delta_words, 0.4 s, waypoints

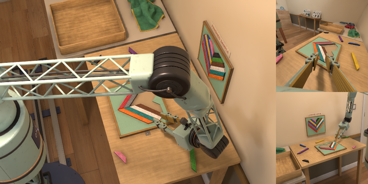R 62 1453 868, -57 51 64, 75 0 66, 32. Camera 2343, -3 82 58, 100 3 0

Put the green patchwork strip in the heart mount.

R right 86 down 10 near 133 tipnear 2 cw 26 tipright 1
